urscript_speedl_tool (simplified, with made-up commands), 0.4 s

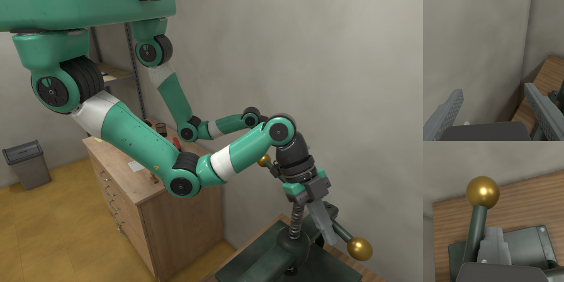R 221 424 342, 39 83 -41, -89 22 -41, 0. L 322 481 752, 82 54 -19, -23 0 -97, 80. Base. Camera 1671, -2 48 88, 100 5 0

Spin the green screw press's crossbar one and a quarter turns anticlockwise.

right: speedl(in_tool([-0.003, -0.046, 0.009, 0.01, -0.02, -0.04]), a=5)
right: rq_move(255)
left: speedl(in_tool([0.000, 0.000, 0.000, 0.00, 0.00, 0.00]), a=5)
left: rq_move(0)
set_base([0.000, 0.000, 0.000])
